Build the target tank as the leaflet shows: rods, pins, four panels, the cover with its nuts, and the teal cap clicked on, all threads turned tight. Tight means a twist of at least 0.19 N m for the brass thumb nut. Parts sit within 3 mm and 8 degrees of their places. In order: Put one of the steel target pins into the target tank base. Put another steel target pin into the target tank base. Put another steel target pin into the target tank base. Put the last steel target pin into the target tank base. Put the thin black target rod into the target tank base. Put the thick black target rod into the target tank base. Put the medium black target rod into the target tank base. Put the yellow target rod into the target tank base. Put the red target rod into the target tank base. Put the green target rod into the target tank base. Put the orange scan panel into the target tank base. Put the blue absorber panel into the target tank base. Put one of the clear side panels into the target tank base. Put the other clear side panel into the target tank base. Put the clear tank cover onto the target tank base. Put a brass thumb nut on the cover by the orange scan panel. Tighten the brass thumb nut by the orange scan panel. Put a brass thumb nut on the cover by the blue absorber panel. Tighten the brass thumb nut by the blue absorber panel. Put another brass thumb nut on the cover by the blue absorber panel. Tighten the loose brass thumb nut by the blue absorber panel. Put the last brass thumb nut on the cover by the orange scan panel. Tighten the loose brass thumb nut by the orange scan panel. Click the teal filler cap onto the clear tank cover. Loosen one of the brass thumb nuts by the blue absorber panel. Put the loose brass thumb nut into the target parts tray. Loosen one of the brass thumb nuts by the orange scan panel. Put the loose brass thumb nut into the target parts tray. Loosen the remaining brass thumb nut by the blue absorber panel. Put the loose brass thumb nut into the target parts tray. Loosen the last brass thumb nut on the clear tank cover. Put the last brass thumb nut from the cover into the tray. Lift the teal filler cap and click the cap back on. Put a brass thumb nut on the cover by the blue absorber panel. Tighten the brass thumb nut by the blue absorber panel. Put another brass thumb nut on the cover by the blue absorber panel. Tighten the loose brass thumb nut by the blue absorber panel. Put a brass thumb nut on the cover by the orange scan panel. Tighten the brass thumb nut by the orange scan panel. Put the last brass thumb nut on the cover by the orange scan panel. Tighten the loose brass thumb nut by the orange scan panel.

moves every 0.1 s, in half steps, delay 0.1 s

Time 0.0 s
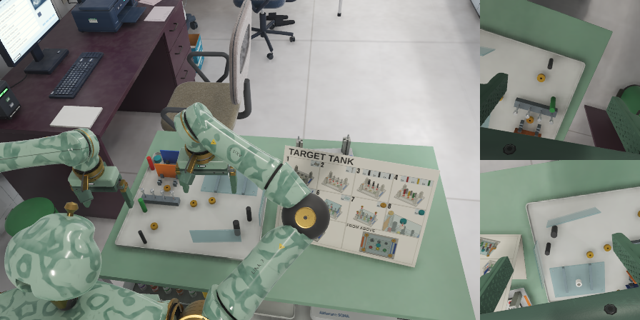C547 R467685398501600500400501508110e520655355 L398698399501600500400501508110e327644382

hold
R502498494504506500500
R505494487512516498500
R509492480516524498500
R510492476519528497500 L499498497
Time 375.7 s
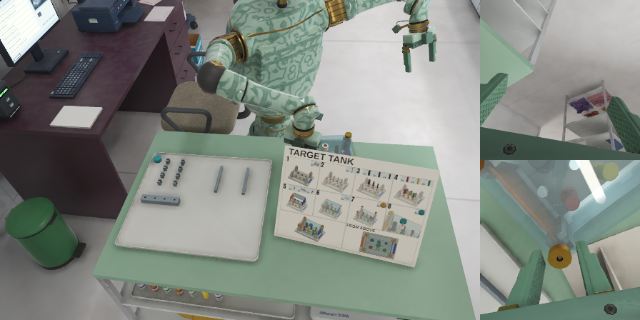C547 R532741468497600498593502462035e467658479 L651710550519592466587500549110e651675640

R500500500500398500500
R500500500500398500500
R500500500500398500500
R500500500500398500500
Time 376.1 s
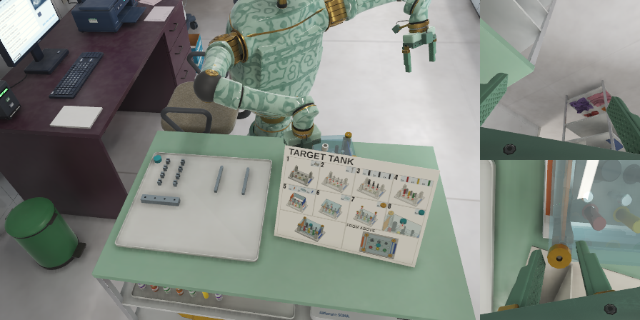C547 R532741468499600498593502537035e464664478 L651710550519592466587500549110e651675640

R500500500500398500500
R499500502500400500500
R499500502500398500500e496516498
R499498502500400500500
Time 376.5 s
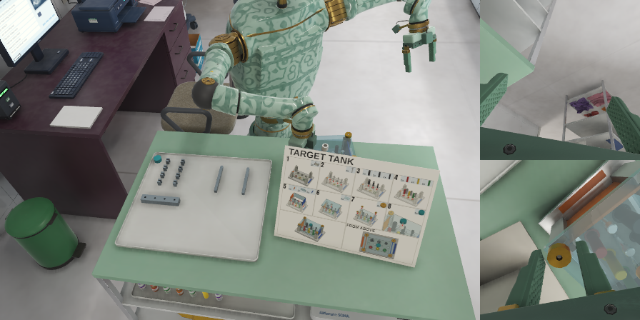C547 R532741468500600499542501591035e462671477 L651710550519592466587500549110e651675640

R500498500500404500500
R499500502500412500500
R499500502500424500500
R499500502500440500500
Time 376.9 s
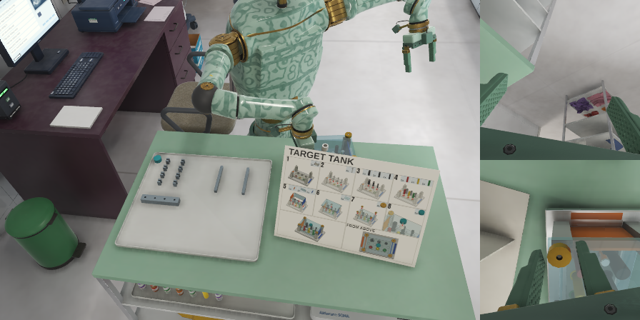C547 R532741468500600501472499596035e461674477 L651710550519592466587500549110e651675640

R500500500500458500500
R500498500500474500500
R499498502500488500500
hold
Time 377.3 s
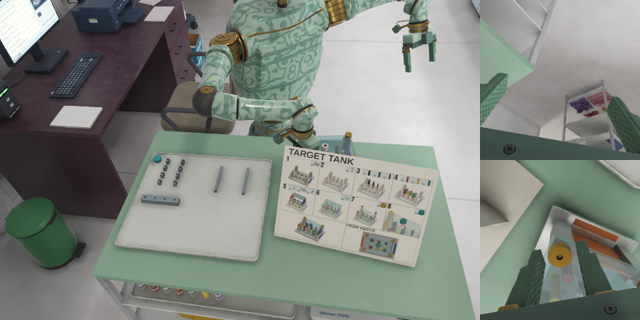C547 R532741468500600501441499581035e461677477 L651710550519592466587500549110e651675640

hold
R500500500500502500465
hold
hold
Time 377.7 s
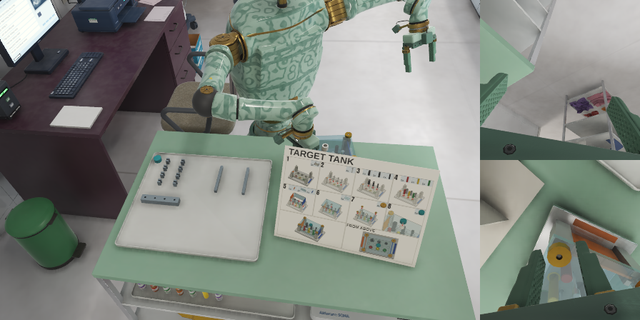C547 R532741468500600502440499580035e461677476 L651710550519592466587500549110e651675640

hold
hold
hold
hold
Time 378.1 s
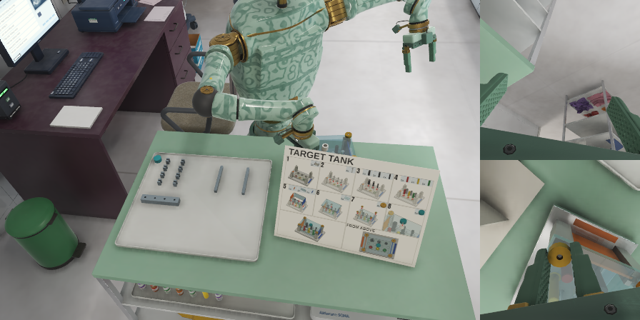C547 R532741468500600502440499580023e461677476 L651710550519592466587500549110e651675640

hold
R499498502500524500500
R498498499500568500500
R498498499500598500500
R497498501500608500500
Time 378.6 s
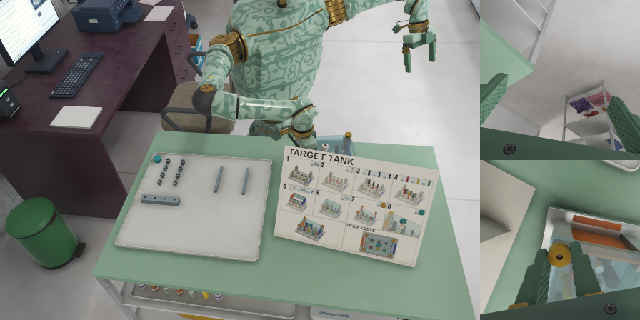C547 R532741468500600501469499595023e461675477 L651710550519592466587500549110e651675640

R497500501499610502500
R497500501499610502500
R499498502500610500500
R499498502500610500500
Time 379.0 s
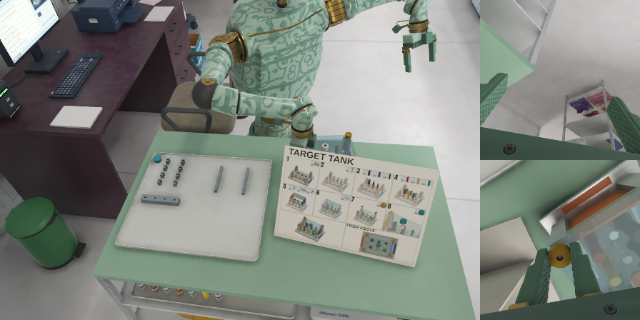C547 R532741468500600499548501587022e462670477 L651710550519592466587500549110e651675640

R499498502500610500500
R499498502500610500500
R499498502500610500500e516464504
R499498502500610500500
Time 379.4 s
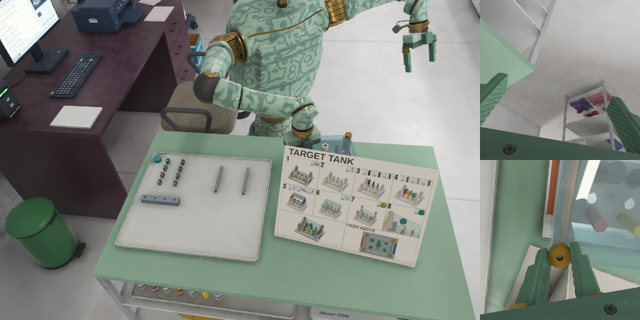C547 R532741468499600498597502524022e464665478 L651710550519592466587500549110e651675640

R499498502500606500500
R499498502500596500500
R499498502500582500500
R501498503500568500500
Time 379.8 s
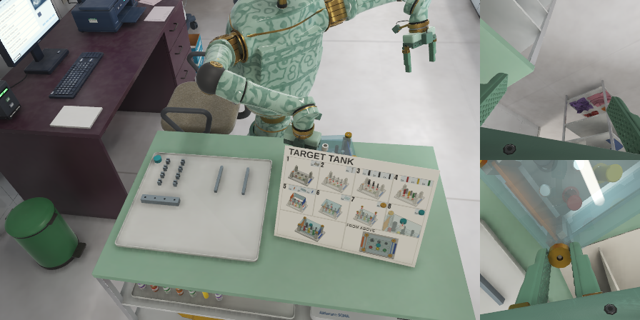C547 R532741468497600498587501451022e467658479 L651710550519592466587500549110e651675640

R501498503500546500500
R501498503500520500500
hold
hold
